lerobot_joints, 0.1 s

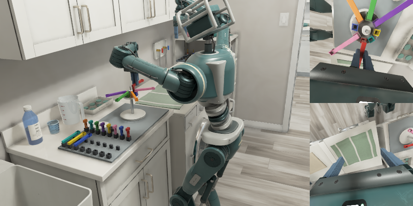R joints 164 53 -126 91 -49 116 -146, 346 -331 419, 0 0 -100, 0 100 0, 110. L joints 115 18 -103 88 115 -86 -19, 459 38 197, -1 -1 -100, 100 8 -1, 11. Torso joints 421. Base. Camera -471 1254 680, 51 -77 -37, -85 -53 -6
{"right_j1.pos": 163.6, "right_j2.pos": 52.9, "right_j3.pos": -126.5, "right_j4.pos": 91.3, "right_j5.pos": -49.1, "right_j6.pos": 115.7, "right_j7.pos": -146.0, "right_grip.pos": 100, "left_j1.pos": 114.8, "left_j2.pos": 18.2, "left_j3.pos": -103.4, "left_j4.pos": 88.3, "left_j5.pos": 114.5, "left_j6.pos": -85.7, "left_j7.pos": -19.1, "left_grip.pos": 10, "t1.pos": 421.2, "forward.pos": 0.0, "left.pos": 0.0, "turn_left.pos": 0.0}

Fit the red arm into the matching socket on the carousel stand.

{"right_j1.pos": 163.6, "right_j2.pos": 52.9, "right_j3.pos": -126.5, "right_j4.pos": 91.3, "right_j5.pos": -49.1, "right_j6.pos": 115.7, "right_j7.pos": -146.0, "right_grip.pos": 100, "left_j1.pos": 113.4, "left_j2.pos": 18.4, "left_j3.pos": -104.0, "left_j4.pos": 89.3, "left_j5.pos": 113.1, "left_j6.pos": -84.3, "left_j7.pos": -18.5, "left_grip.pos": 0, "t1.pos": 421.2, "forward.pos": -0.1, "left.pos": 0.1, "turn_left.pos": 0.0}
